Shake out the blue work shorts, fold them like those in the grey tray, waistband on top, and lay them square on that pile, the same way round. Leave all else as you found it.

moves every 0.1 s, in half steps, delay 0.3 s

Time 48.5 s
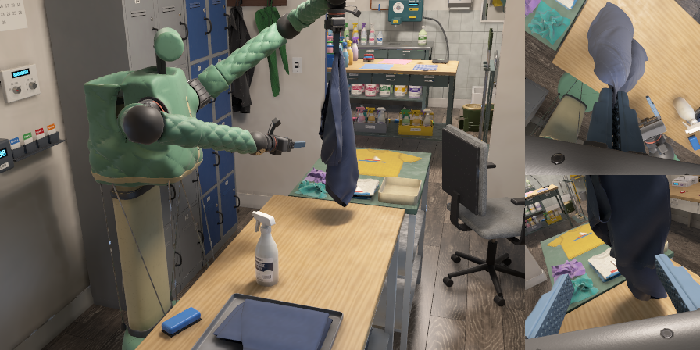C520 R527658763570521569570500429083e407602640 L569577793500600500504500400003e526561907

hold
hold
hold
hold
hold
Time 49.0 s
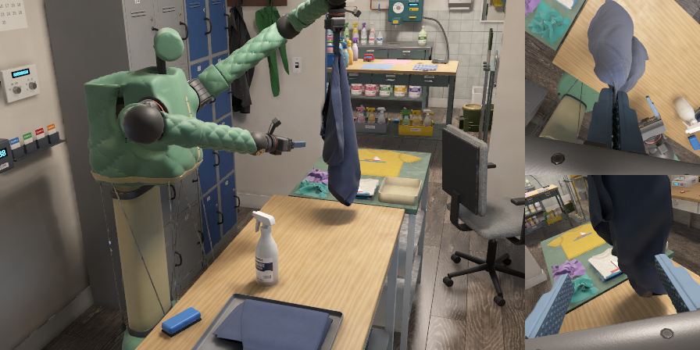C520 R527658763570521569570500429083e407602640 L569577793500600500504500400003e526561907

hold
hold
hold
hold
hold
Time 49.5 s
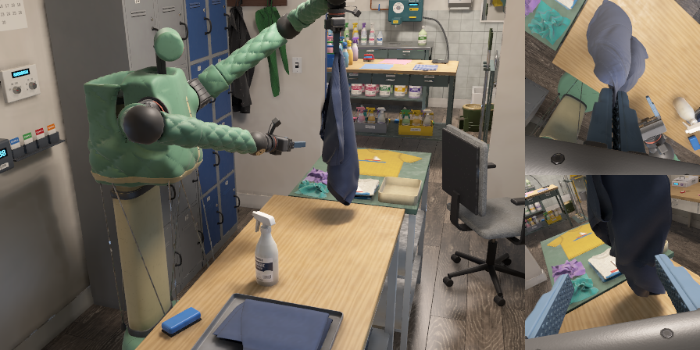C520 R527658763570521569570500429083e407602640 L569577793500600500504500400003e526561907

hold
hold
hold
hold
hold
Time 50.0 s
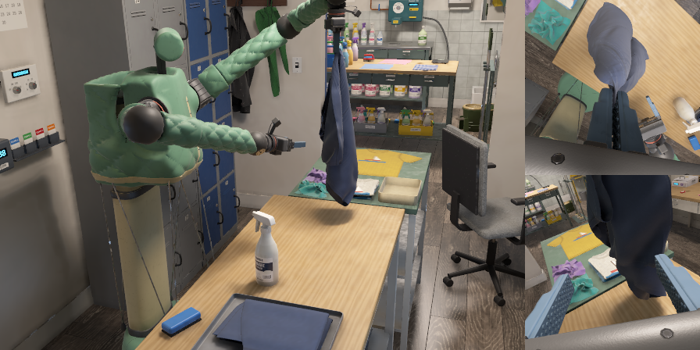C520 R527658763570521569570500429083e407602640 L569577793500600500504500400003e526561907

hold
hold
R516496524500498500468
R535496545
R545496556500496498500
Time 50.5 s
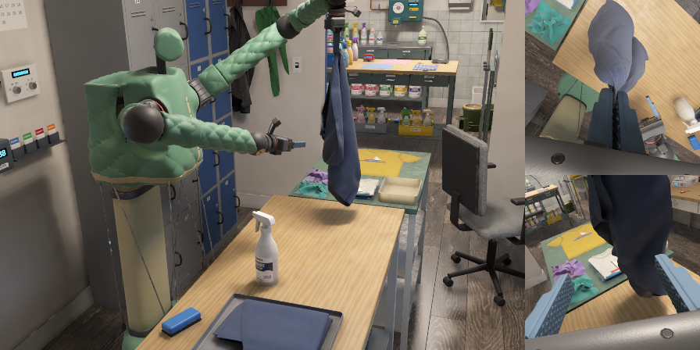C520 R527658763570521569570500429083e407602640 L569577793500600500504500400003e526561907

R547496558502496498500
R542496554502496498500
R540494553502496498500
R540492553502496498500
R542494552
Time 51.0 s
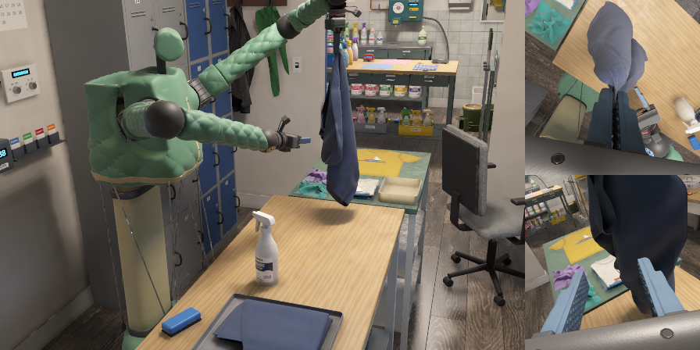C520 R537658774568520571572500431051e421600645 L570578794500600500504500400003e526561907

R542494552502496498500e574514536
R540496551e567522532
R525498533
R508496515
hold
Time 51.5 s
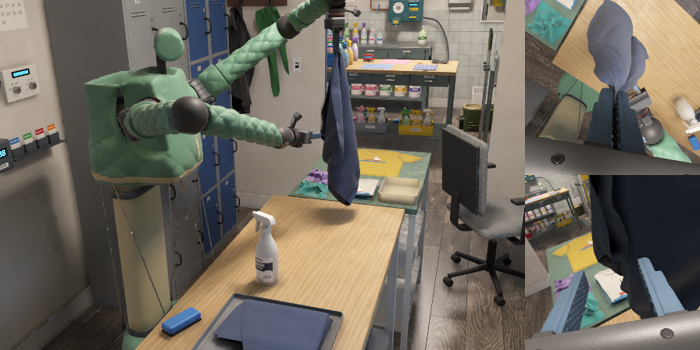C520 R548657786566518573575500433051e438599653 L569577794500600500504500400003e526560907

hold
hold
hold
R498498500
R496498499
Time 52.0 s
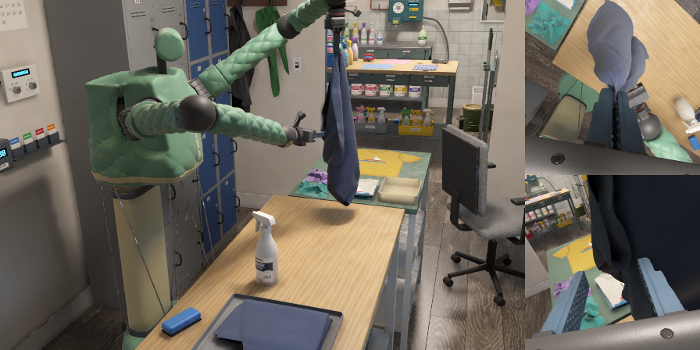C520 R551657789566517573575500433051e443599656 L569577794500600500504500400003e526560907

hold
hold
hold
hold
hold
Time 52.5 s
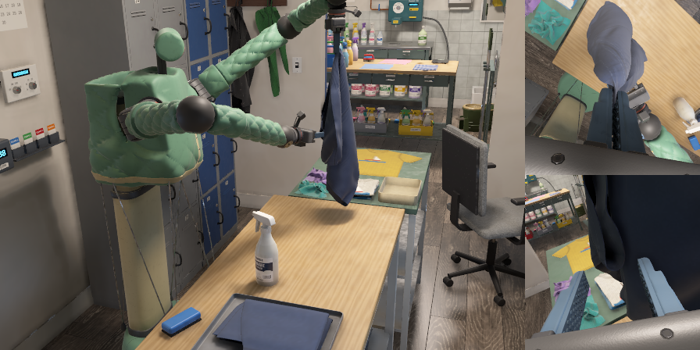C520 R551657789566517573575500433051e442600656 L570578794500600500504500400003e526560907

hold
hold
hold
hold
hold
hold
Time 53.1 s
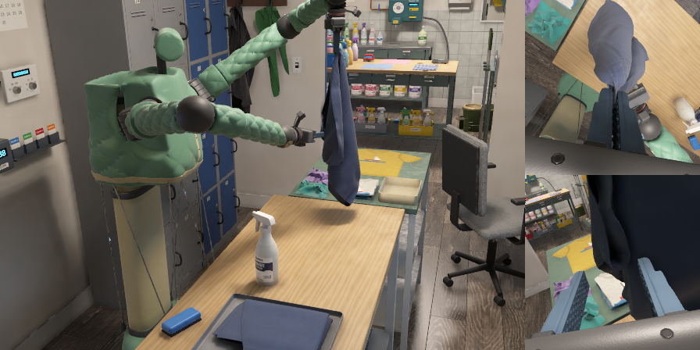C520 R551657789566517573575500433051e442600656 L570578794500600500504500400003e526560907

hold
hold
hold
hold
hold
hold
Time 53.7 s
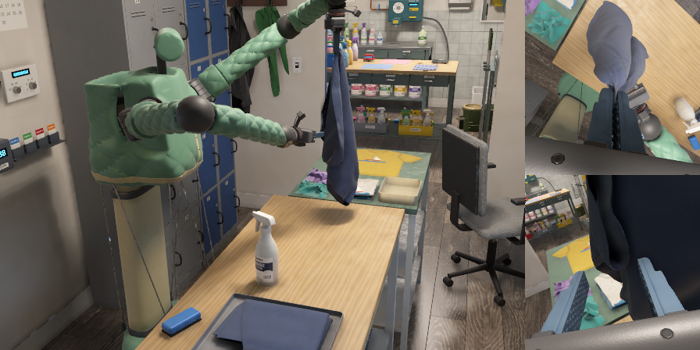C520 R550657789566517573575500433051e442599656 L569577794500600500504500400003e526560907

hold
hold
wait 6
R506500515500498500500
R516502528
R521504535500498500500
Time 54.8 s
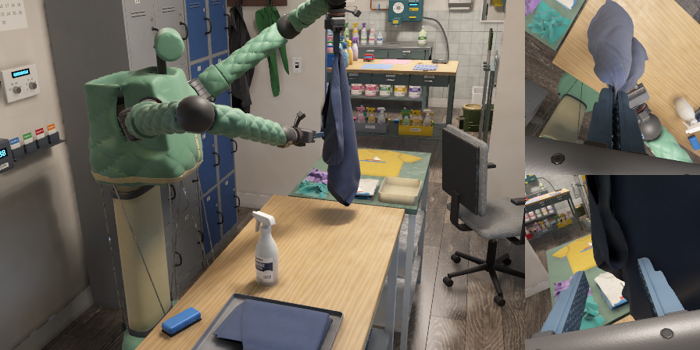C520 R551657789566517573575500433051e442599656 L570578794500600500504500400003e526560907

R519506536500496500500
R519506534
R519504534
R517502534500498498500
R517504530
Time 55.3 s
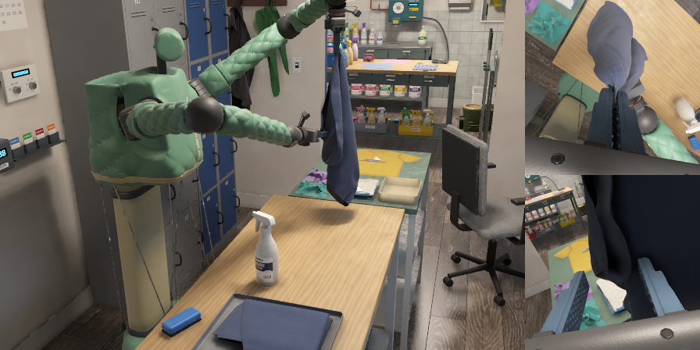C520 R555659795564518575576500435051e449601659 L570578794500600500504500400003e526560907

R509502519500498500500
hold
hold
R496496501
hold
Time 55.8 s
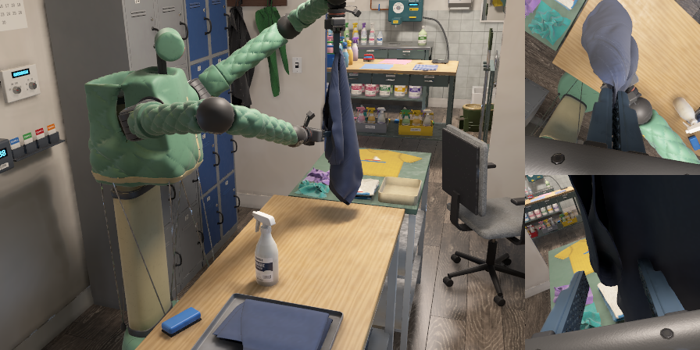C520 R560660801563517576577500436051e456603665 L570578794500600500504500400003e526560907

hold
hold
hold
hold
hold
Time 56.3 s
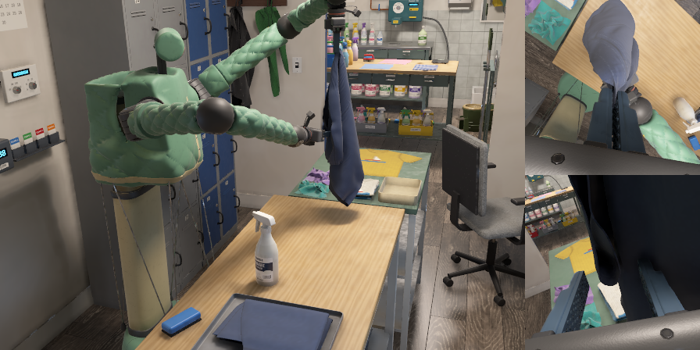C520 R560660801563517576577500436051e456603665 L570577794500600500504500400003e526560907

hold
hold
hold
hold
hold
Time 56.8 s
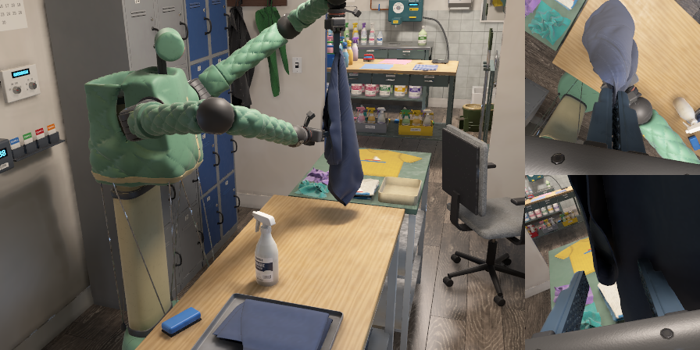C520 R560660801563517576577500436051e456603665 L570578794500600500504500400003e526560907

hold
hold
hold
hold
hold
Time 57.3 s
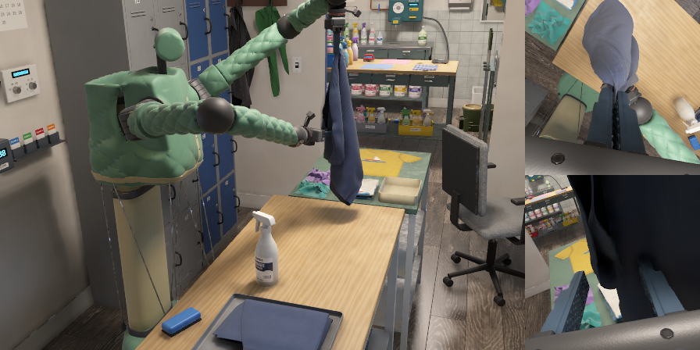C520 R560660801563517576577500436051e456603665 L570578794500600500504500400003e526560907

hold
hold
hold
hold
hold
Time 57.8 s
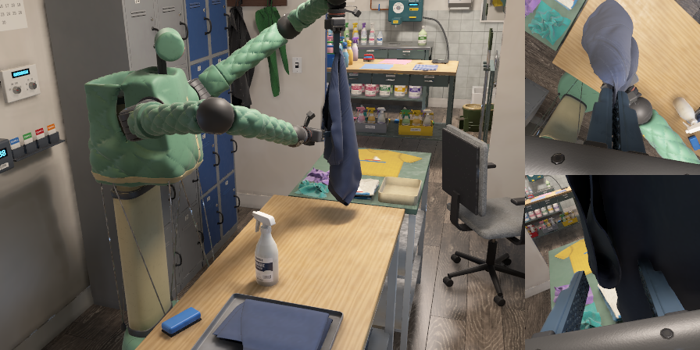C520 R560660801563517576577500436051e456603665 L570578794500600500504500400003e526560907

hold
hold
hold
hold
hold
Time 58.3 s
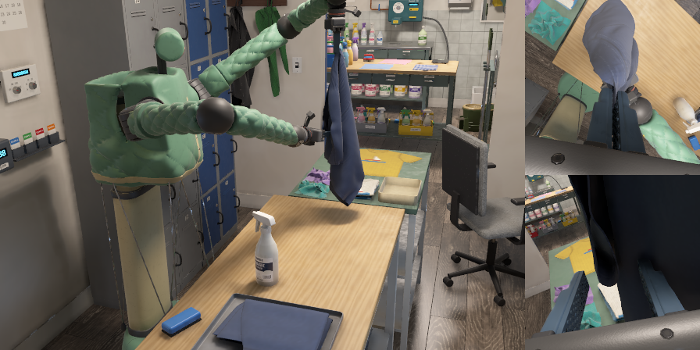C520 R560660801563517576577500436051e456603665 L570578794500600500504500400003e526560907

hold
hold
hold
hold
hold
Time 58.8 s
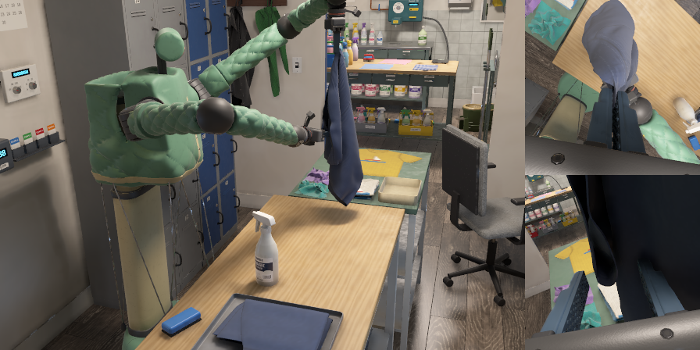C520 R560660801563517576577500436051e456603665 L570578794500600500504500400003e526560907

hold
hold
hold
hold
hold
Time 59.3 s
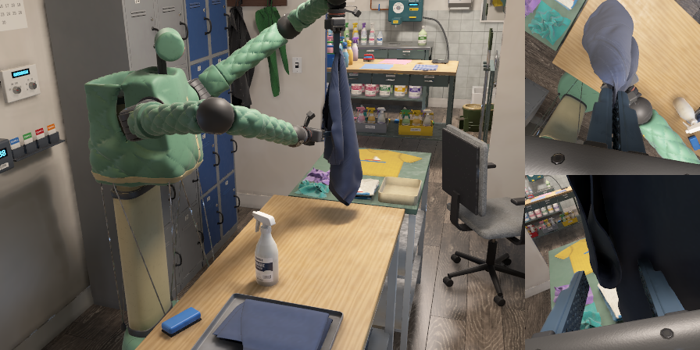C520 R560660801563517576577500436051e456603665 L570578794500600500504500400003e526560907

hold
hold
hold
hold
hold
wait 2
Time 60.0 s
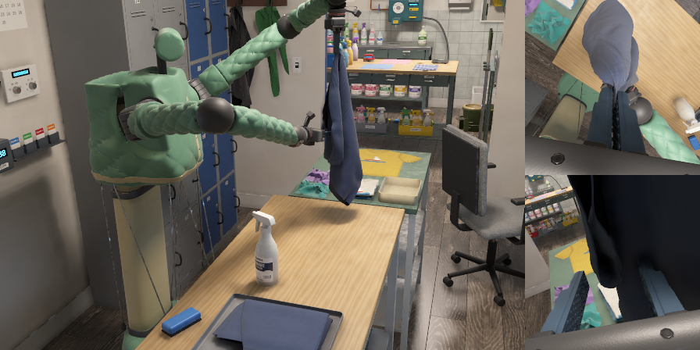C520 R560660801563517576577500436051e456603665 L570578794500600500504500400003e526560907

hold
hold
hold
hold
hold
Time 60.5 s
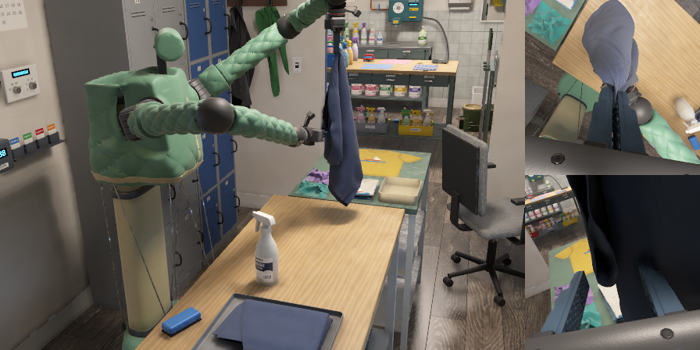C520 R560660801563517576577500436051e456603665 L570578794500600500504500400003e526560907

hold
hold
hold
hold
hold
hold
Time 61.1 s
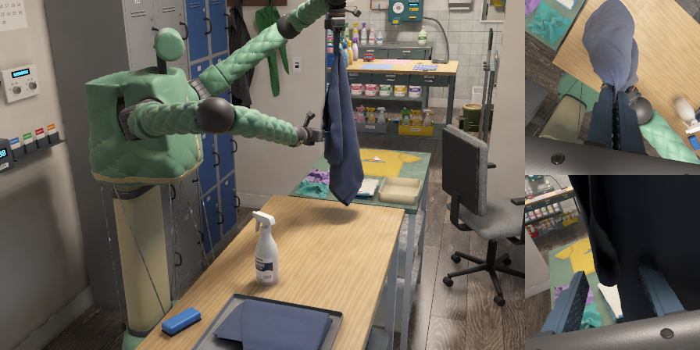C520 R560660801563517576577500436051e456603665 L570578794500600500504500400003e526560907

hold
hold
hold
hold
R492496503500500500480
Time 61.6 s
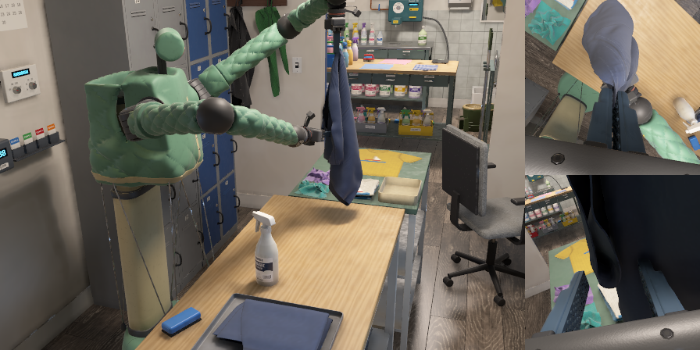C520 R560660801563517576577500436051e456603665 L570578794500600500504500400003e526560907

R488494502
R486494502
R488494504
R491496507
R491496509
R494498511
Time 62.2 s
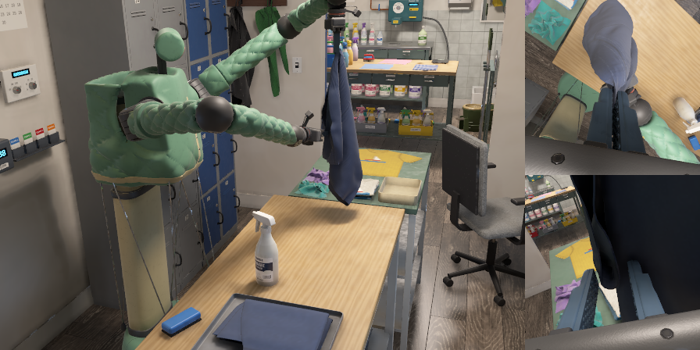C520 R558660801563517576577500436031e456602664 L570578794500600500504500400003e526560907

R496498511
hold
R496496503
hold
hold
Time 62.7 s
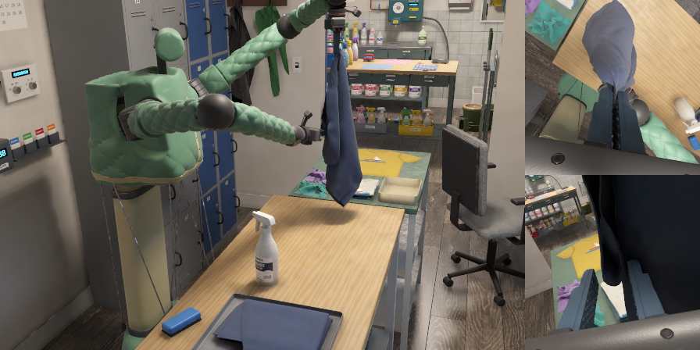C520 R557660803563518576577500436031e457600666 L570578794500600500504500400003e526560907

hold
R496496503
hold
hold
hold
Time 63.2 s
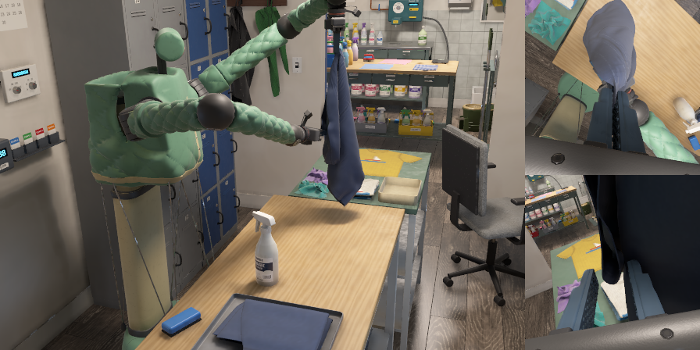C520 R557660803563517576577500436031e457600666 L570577794500600500504500400003e526560907

hold
hold
hold
hold
hold
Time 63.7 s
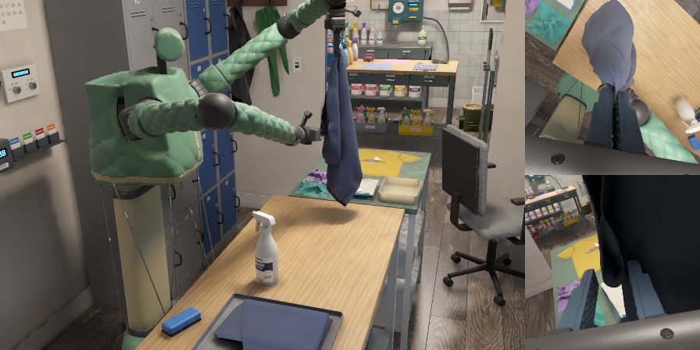C520 R557660804563517576577500436031e457600666 L570578794500600500504500400003e526560907

hold
hold
hold
hold
hold
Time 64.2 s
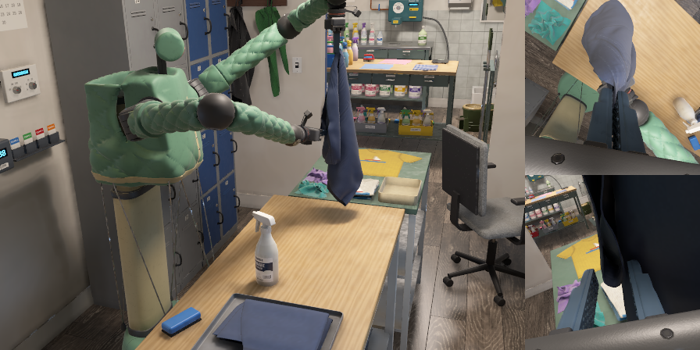C520 R557660804563517576577500436031e457600666 L570578794500600500504500400003e526560907

hold
hold
hold
hold
hold
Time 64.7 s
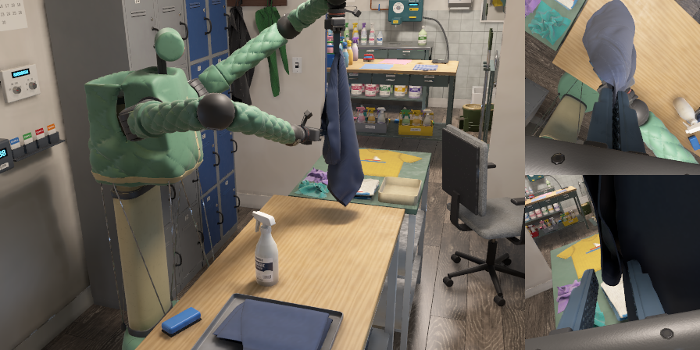C520 R557660804563517576577500436031e457600666 L570578794500600500504500400003e526560907

hold
hold
hold
R506498515500500500469e522512515
R514498528e534510525
R512498527
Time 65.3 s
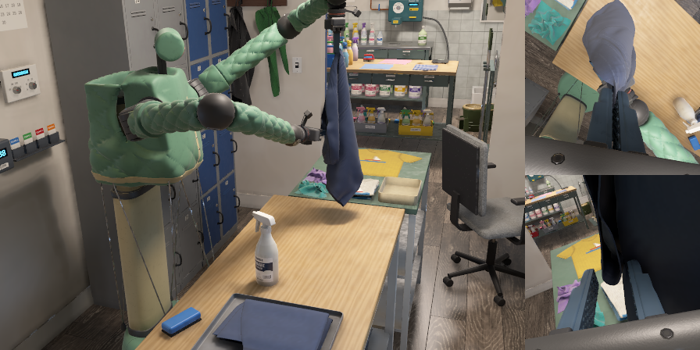C520 R557660804563517576577500436031e457600666 L570578794500600500504500400003e526560907

hold
hold
hold
R496496501
hold
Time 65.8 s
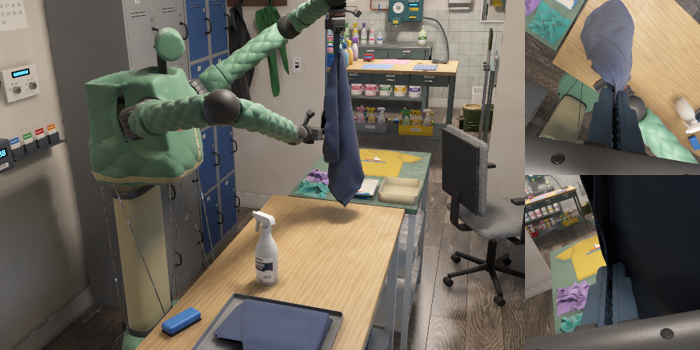C520 R560660807563518576577500436003e461598670 L570578794500600500504500400003e526560907

hold
hold
hold
hold
hold
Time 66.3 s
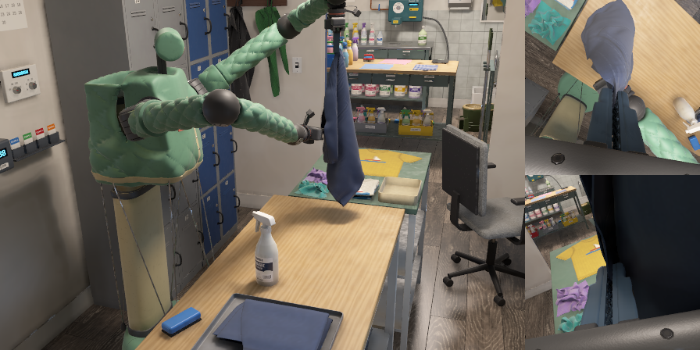C520 R560660807563518576577500436003e461598670 L570577794500600500504500400003e526560907

hold
hold
hold
hold
hold
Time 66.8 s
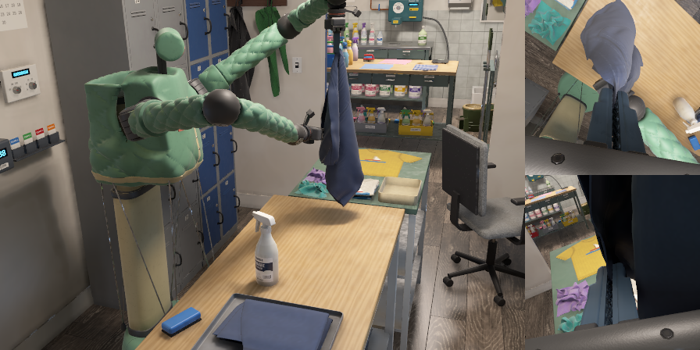C520 R560660807563518576577500436003e461598670 L570578794500600500504500400003e526560907

hold
hold
hold
hold
hold
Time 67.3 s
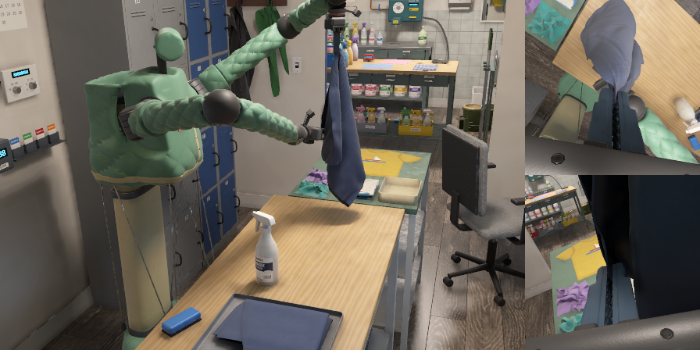C520 R560660807563518576577500436003e461598670 L570578794500600500504500400003e526560907

hold
hold
hold
hold
hold
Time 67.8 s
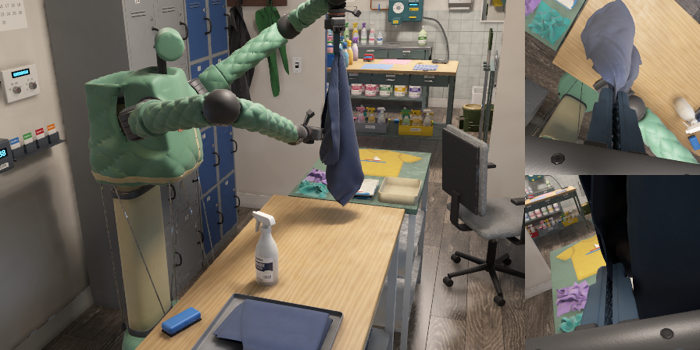C520 R560660807563518576577500436003e461598670 L570578794500600500504500400003e526560907

hold
hold
hold
hold
hold
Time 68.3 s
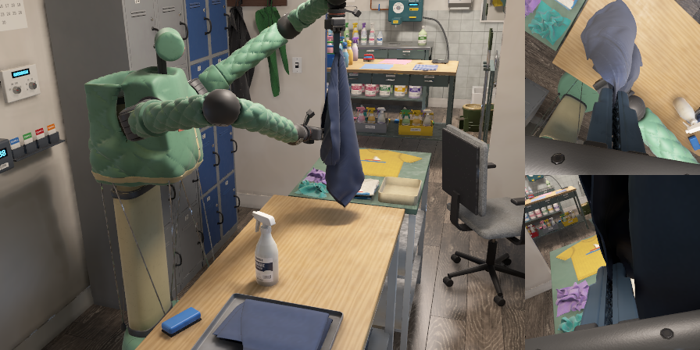C520 R560660807563518576577500436003e461598670 L570578794500600500504500400003e526560907

hold
hold
hold
hold
hold
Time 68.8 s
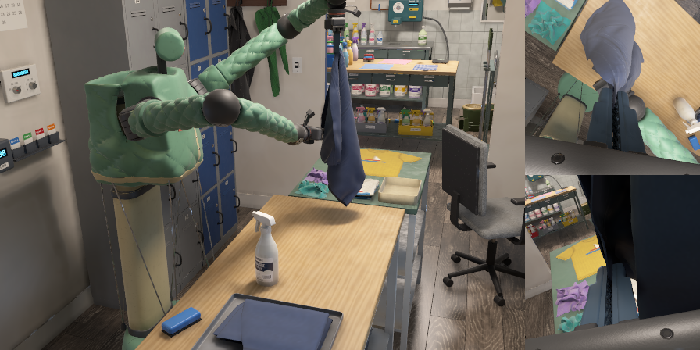C520 R560660807563518576577500436003e461598670 L570578794500600500504500400003e526560907

hold
hold
hold
hold
hold
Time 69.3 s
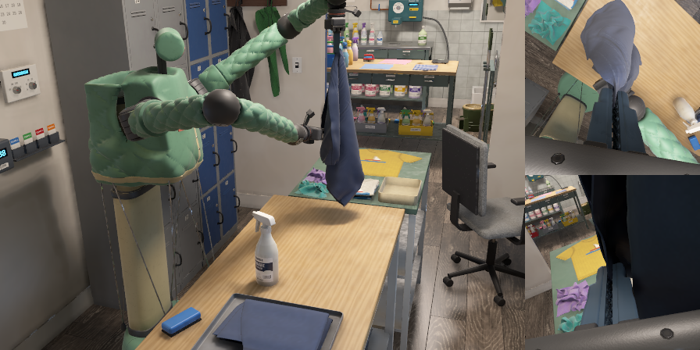C520 R560660807563518576577500436003e461598670 L570578794500600500504500400003e526560907

hold
hold
hold
hold
hold
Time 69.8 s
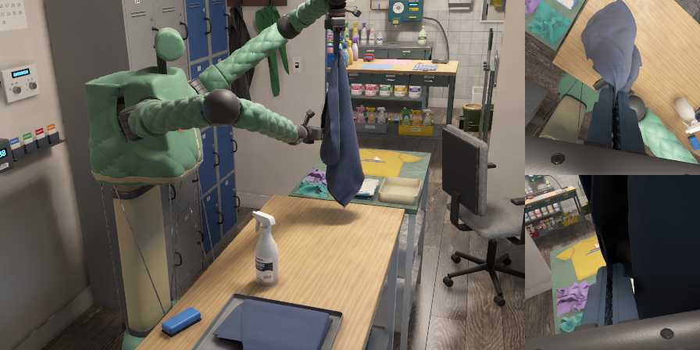C520 R560660807563518576577500436003e461598670 L570578794500600500504500400003e526560907

hold
hold
R489498494496500501500 L492496501500488500500
R484500484494498503500 L490498503500476500500
R478498477492498503500 L489500506500470500500e501498494
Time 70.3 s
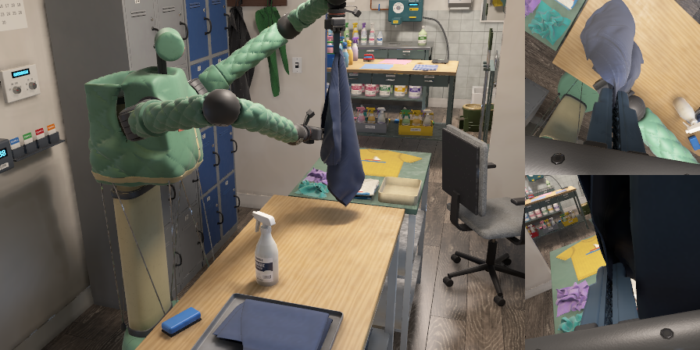C520 R560660807563518576577500436003e461598670 L570578794500600500504500400003e526560907

R476500473492498503500 L487502506500468500500e499498494
R474498472491498505500 L487500506500468498500e499498496
R473500470491498505500 L487500508500468498500e501500496
R473498468489498506500 L487502508500468500500e501498496
R471500466489496508500 L487504508500468500500e501500496
